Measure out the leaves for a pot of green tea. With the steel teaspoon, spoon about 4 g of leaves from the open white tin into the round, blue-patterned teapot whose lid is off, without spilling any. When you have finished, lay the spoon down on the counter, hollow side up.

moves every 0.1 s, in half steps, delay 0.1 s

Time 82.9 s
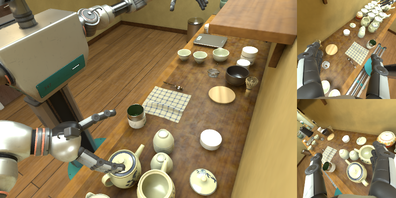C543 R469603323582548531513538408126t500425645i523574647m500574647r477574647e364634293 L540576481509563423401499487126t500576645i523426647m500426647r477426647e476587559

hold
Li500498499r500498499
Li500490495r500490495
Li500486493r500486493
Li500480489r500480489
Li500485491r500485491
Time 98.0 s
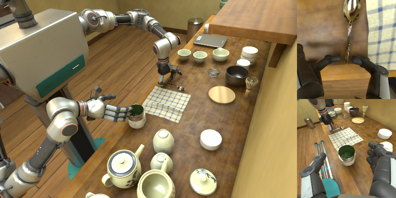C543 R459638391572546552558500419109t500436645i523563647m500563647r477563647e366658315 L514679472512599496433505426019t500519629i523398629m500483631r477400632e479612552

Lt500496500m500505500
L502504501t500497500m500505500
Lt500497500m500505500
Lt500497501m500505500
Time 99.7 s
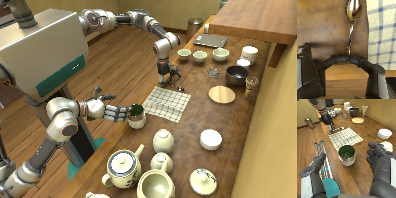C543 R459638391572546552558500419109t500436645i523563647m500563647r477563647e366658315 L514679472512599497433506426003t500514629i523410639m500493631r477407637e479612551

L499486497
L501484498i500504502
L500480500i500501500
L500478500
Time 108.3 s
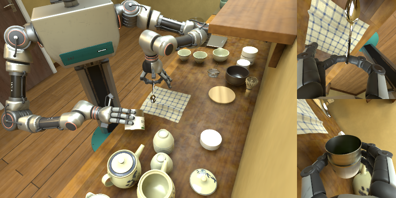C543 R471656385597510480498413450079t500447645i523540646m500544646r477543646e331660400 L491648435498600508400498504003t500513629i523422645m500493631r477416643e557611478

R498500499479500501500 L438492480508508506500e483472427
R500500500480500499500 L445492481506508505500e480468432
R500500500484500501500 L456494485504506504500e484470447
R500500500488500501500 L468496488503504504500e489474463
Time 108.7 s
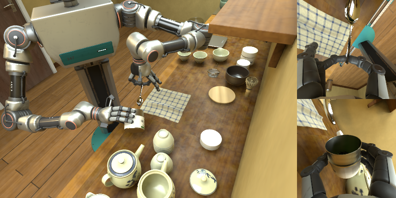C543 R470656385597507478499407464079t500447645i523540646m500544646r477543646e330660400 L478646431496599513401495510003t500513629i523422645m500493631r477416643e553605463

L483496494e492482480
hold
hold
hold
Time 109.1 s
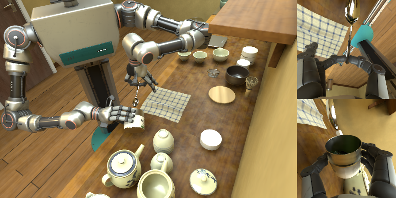C543 R471656385597506478498406466079t500447645i523540646m500544646r477543646e330660400 L477646430495599514401494510003t500513629i523422645m500493631r477416643e552603460

hold
hold
hold
hold
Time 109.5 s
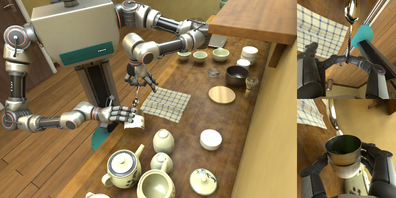C543 R471656385597506478499406465079t500447645i523540646m500544646r477543646e330660400 L477646430495599514401494510003t500513629i523422645m500493631r477416643e552603460

hold
hold
L498506481508500502500
L496512460517498502500e483500467
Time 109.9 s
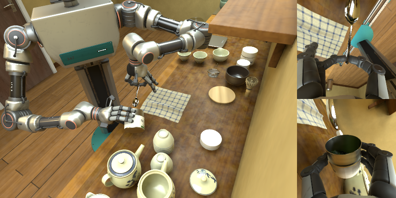C543 R471656385597506478499406465079t500447645i523540646m500544646r477543646e330660400 L477646429495599516401493510003t500513629i523422645m500493631r477416643e551603459

L497514449518498500500e479488458
L497514447515500501500e476490459
R499500502 L497518453509500500500
L498520459
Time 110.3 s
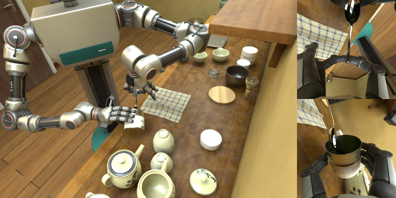C543 R470656385597506478498406465079t500447645i523540646m500544646r477543646e330660400 L476650418494596528401492509003t500513629i523422645m500493631r477416643e546602451

L498520463
L498518463497500501500
L497516465496500500500
L499516470496500500500
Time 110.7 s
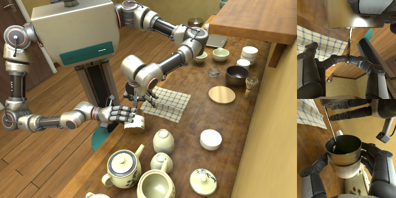C543 R471656385597507478499406465079t500447645i523540646m500544646r477543646e330660400 L476654409494596526401492509003t500513629i523422645m500493631r477416643e543604447

L499512479493500501500
L501508489488500501500
L501508498480500504500
L501510503473500504500
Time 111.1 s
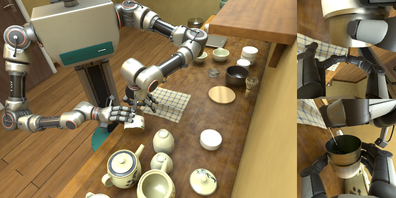C543 R470656385597507478499406465079t500447645i523540646m500544646r477543646e330660400 L476656407493598518401491509003t500513629i523422645m500493631r477416643e544605448

L503512504469500504500
L503514504466500505500
L500518500463500506500e524518550
L500518500462500505500e524522555
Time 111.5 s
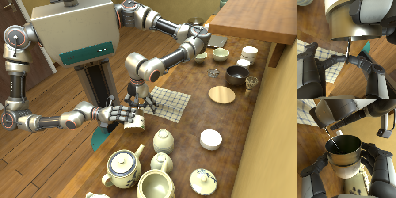C543 R471656385597507478499406465079t500447645i523540646m500544646r477543646e330660400 L476660407489599493401490512003t500513629i523422645m500493631r477416643e550607458

L501514498466498505500
L501508498475498501500
L499504502485500486500
L498500504493498474500
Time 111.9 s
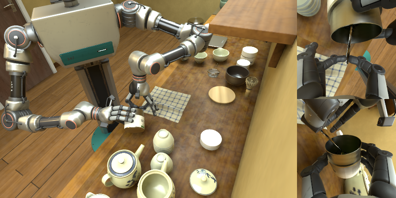C543 R471656386597507478499406465079t500447645i523540646m500544646r477543646e330660400 L476662406492596474401495513003t500513629i523422645m500493631r477416643e552609463

L496496503496498471500
L498496504499498479500
L502494505508500506500
L503490508519502534500
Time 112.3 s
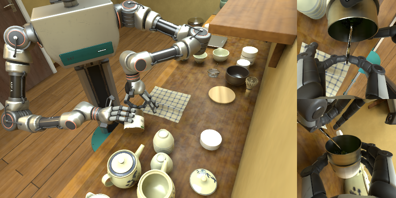C543 R470656385597506478498406465079t500447645i523540646m500544646r477543646e330660400 L476661407502597475401505512003t500513629i523422645m500493631r477416643e550607458

L504488506524502550500
L503486504523500552500
L501490507513498536500
R498500499498500499500 L499498515503500513500
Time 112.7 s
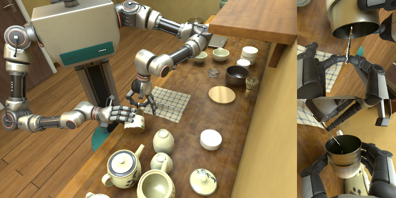C543 R471656385597506478499406465079t500447645i523540646m500544646r477543646e330660400 L476659409470595489405471511003t500513629i523422645m500493631r477416643e555610470

L500504527491500491500
L500506536484500479500
L503506535482500478500
L502506528486500479500
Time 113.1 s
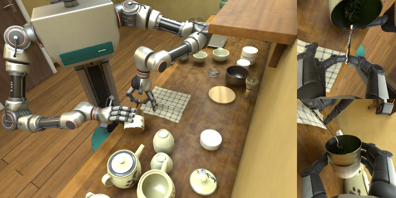C543 R470656386597506478498406466079t500447645i523540646m500544646r477543646e330660400 L476660416483596479402486514003t500513629i523422645m500493631r477416643e556608473

L501504516491500487500
hold
hold
hold
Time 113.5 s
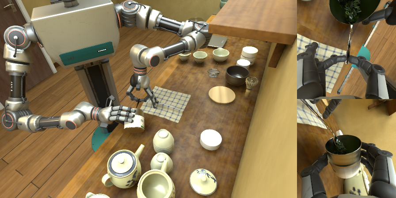C543 R470656385597506478498406466079t500447645i523540646m500544646r477543646e330660400 L476660417487596476401490514003t500513629i523422645m500493631r477416643e556608472

hold
hold
L503498513
L504496527
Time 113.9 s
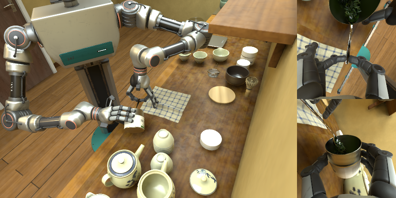C543 R470656385597506478498406466079t500447645i523540646m500544646r477543646e330660400 L477660419487596476401490514003t500513629i523422645m500493631r477416643e556608473

L508492542
L511490550
L511490546
L510488534
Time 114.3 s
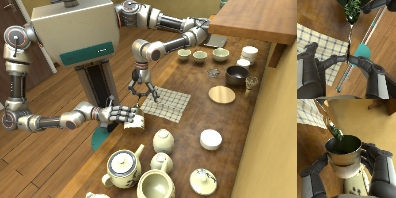C543 R471656386597506478498406466079t500447645i523540646m500544646r477543646e330660400 L479658429487596476401490514003t500513629i523422645m500493631r477416643e559606481

L509482518
L513476502
L520470492
L528464485t500495497i500501500m500505498
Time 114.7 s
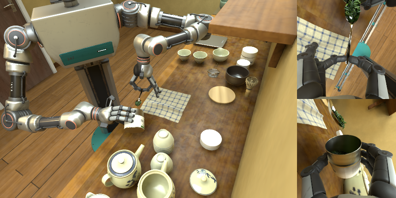C543 R470656385597506478498406466079t500447645i523540646m500544646r477543646e330660400 L482652429487596476401490514003t500513629i523422645m500493631r477416643e561603485

L533464483
L535468479
L532472467502498501500
L526474453e496486480
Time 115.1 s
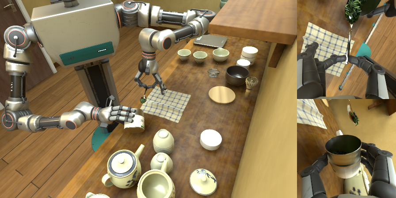C543 R471656386597506478498406466079t500447645i523540646m500544646r477543646e330660400 L489646424487596477401489513003t500513629i523423645m500493632r477416643e562599488

L522474435503496499500e496486460
L518478424
L514484418501496498500
L515488416500494500500
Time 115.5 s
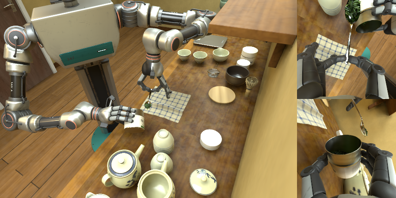C543 R470656385597506478498406466079t500447645i523540646m500544646r477543646e330660400 L493641406488597479401489510003t500513629i523423645m500493632r477416643e560597478

L514494418
L513498417498496499500
L513500412
L511502407498496499500
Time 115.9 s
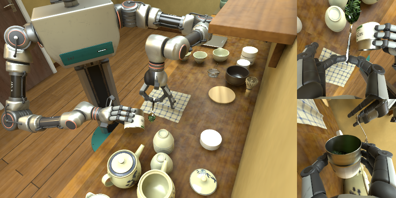C543 R471656386597506478498406466079t500447645i523540646m500544646r477543646e330660400 L496640390488597479401489508003t500513629i523423645m500493632r477416643e555598465

L510504404498496499500
L511504403498496499500
L510504404496496498500
L508504408496496498500
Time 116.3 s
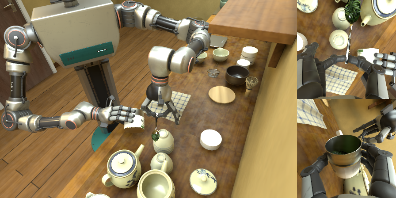C543 R471656385597506478498406466079t500447645i523540646m500544646r477543646e330660400 L498641366488597478401489505003t500513629i523423645m500493632r477416643e548598451

L505504415
L504504421498496499500
L504504430
L501504440t500496497m500506496
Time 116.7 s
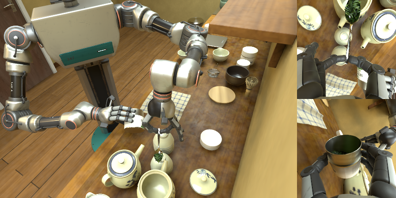C543 R470656385597506478498406466079t500447645i523540646m500544646r477543646e330660400 L499642351489597478401489503003t500513629i523423645m500493632r477416643e539598439

L500506451500500496500
L499506457504500493500
L498504463506500487500
L498502468512500481500
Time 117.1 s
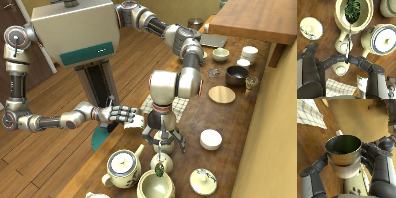C543 R471656385597506478498406466079t500447645i523540646m500544646r477543646e330660400 L499643342493598482400494503003t500513629i523423645m500493632r477416643e530595431

L497500479513500478500
L497498487514500476500
L498496495514502471500
L499494497514504467500
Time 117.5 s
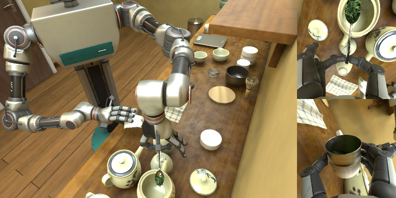C543 R471656385597506478498406466079t500447645i523540646m500544646r477543646e330660400 L499643339511599493401511504003t500513629i523423645m500493632r477416643e518589422

L498494499515506461500
L498492499518508455500
L496490498517510453500
L497488496514512454500
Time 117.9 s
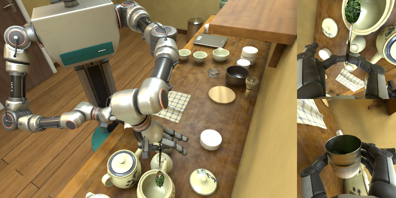C543 R470656385597506478498406466079t500447645i523540646m500544646r477543646e330660400 L500641339541591503409540513003t500513629i523423645m500493632r477416643e504584415

L498488499513514453500
L498488499510514454500
L498490499508516453500
L498490499508516453500
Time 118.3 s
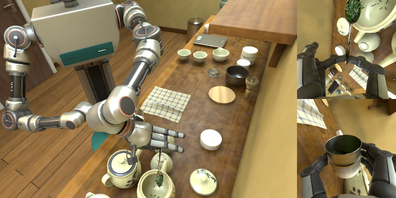C543 R471656385597506478498406466079t500447645i523540646m500544646r477543646e330660400 L500638338570571504430567526003t500513629i523423645m500493632r477416643e492582411

L497490501506518452500
L497490501505518454500
L497492501503518454500
L496494503500518455500
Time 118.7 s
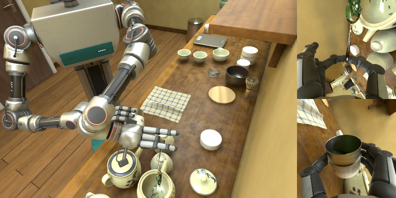C543 R470656385597506478498406466079t500447645i523540646m500544646r477543646e330660400 L500635338590543495462585536003t500513629i523423645m500493632r477416643e486583410

L493490501499520453500
L494484499499520453500
L493480501498520454500
L494478499498518459500
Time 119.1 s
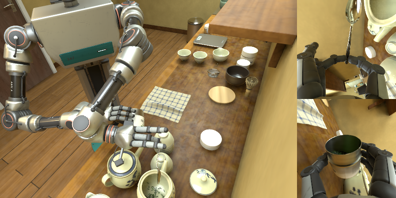C543 R470656385597506478498406466079t500447645i523540646m500544646r477543646e330660400 L499632338598509480499593538003t500513629i523423645m500493632r477416643e482583409

L496482500498512468500
L496490500499508479500
L498498499496500500500
L501504498491492522500
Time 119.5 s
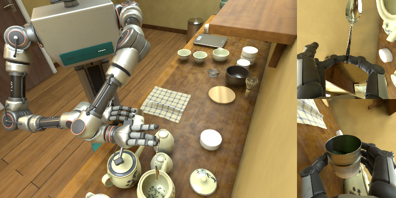C543 R470656385597506478498406466079t500447645i523540646m500544646r477543646e330660400 L498629338596495474515592535003t500513629i523423645m500493632r477416643e480583409

L504510496487486543500
L507516495481484560500e531482505
L506518492478484570500e545474509
L508520488477486576500t500497498m500507495
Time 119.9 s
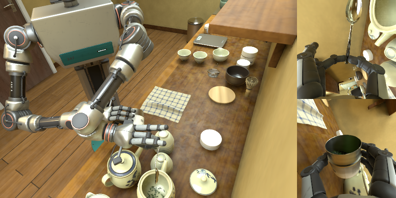C543 R470656385597506478498406466079t500447645i523540646m500544646r477543646e330660400 L499633336593532483473593523003t500513629i523423645m500493632r477416643e486580410

L508522484477492576500
L509522478478496579500
L508524470478500583500
L506526465477502585500
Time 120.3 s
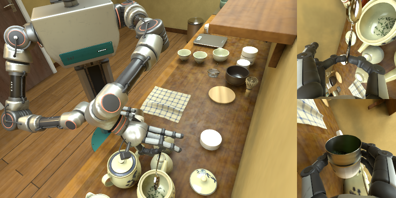C543 R470656385597506478498406466079t500447645i523540646m500544646r477543646e330660400 L500639332562576478424564508003t500513629i523423645m500493631r477416643e504579415

L505522467480506575500
L506516474484508559500
L504508484490506533500
L501504494496502512500
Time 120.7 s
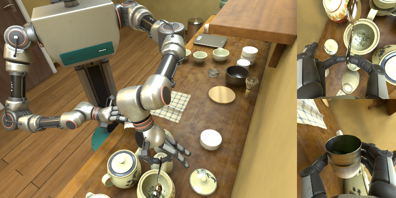C543 R471656385597506478498406466079t500447645i523540646m500544646r477543646e330660400 L500642326525592468404528505002t500513629i523423645m500493630r477416643e517585421

hold
Lm500505497
hold
L502500501
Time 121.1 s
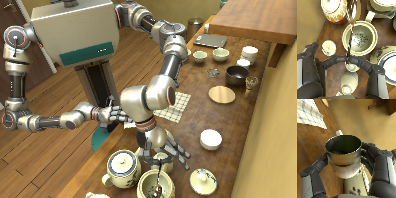C543 R470656385597506478498406466079t500447645i523540646m500544646r477543646e330660400 L500643325524592468404527505003t500514629i523423645m500493630r477416643e517586421

L499498515501502503500
L496496538504502506500
L497494563507502513500
L496492583510502516500
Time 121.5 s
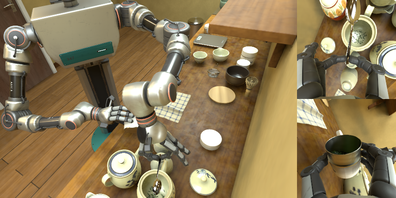C543 R470656385597506478498406466079t500447645i523540646m500544646r477543646e330660400 L499642336517594470402520507003t500514629i523423645m500493630r477416643e524585426

L495490598512502517500
L494490611512502520500
L491488621515502523500
L491488625518500522500
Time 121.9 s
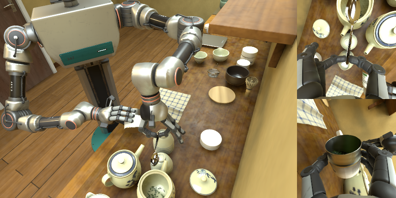C543 R470656385597506478498406466079t500447645i523540646m500544646r477543646e330660400 L497639360503598478401505510003t500514629i523423645m500493630r477416643e540586440

L490486627518500522500
L489486629517500520500
L486486625518500518500
L485488618519500516500
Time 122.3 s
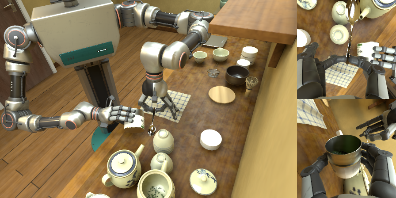C543 R471656385597506478498406466079t500447645i523540646m500544646r477543646e330660400 L495637384492599488401493509003t500514629i523423645m500493630r477416643e551588456

L485490615520500514500
L484496617521500513500t500495497m500505498
L481506618522500509500
L478512614523500507500
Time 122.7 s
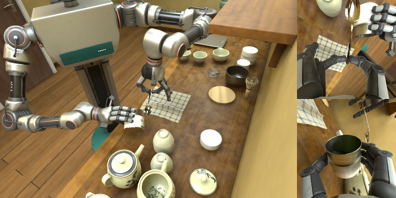C543 R470656385597506478498406466079t500447645i523540646m500544646r477543646e330660400 L491636410483599501402483507003t500513629i523423645m500493631r477416643e558590469

L472518596520500505500
L466522568516500504500e504508511
L461524543513500502500
L456528525509500500500
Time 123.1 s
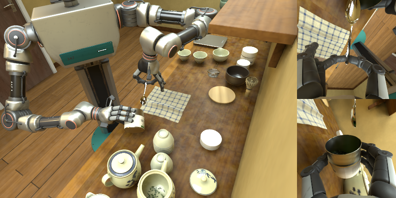C543 R471656386597506478498406466079t500447645i523540646m500544646r477543646e330660400 L484640426481597512402480505003t500513629i523423645m500493631r477416643e559592472

L459528515506500501500
L463526511
L474522498507500499500
L487518478514500498500
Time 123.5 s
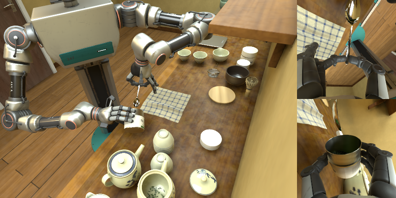C543 R471656386597506478498406466079t500447645i523540646m500544646r477543646e330660400 L477646428481597516402481504003t500513629i523423645m500493631r477416643e556596466

L496514460516500499500
L497514453516500499500
L498516454513500497500
L498518459
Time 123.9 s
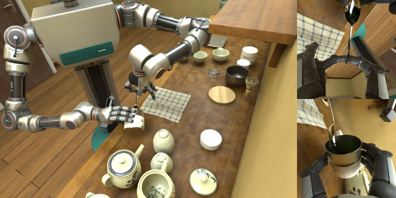C543 R470656385597506478498406466079t500447645i523540646m500544646r477543646e330660400 L476650419482594528402481502003t500513629i523423645m500493631r477416643e550598456

L497520461
L497520461
L499520462
L499518466496500500500
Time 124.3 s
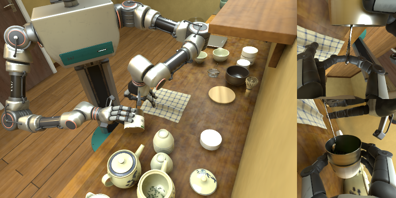C543 R471656385597506478498406466079t500447645i523540646m500544646r477543646e330660400 L475654411483594528402482502003t500513629i523423645m500493631r477416643e547600450

L500514473493500501500
L499510484490500502500
L499508493486500502500
L500508500477500502500
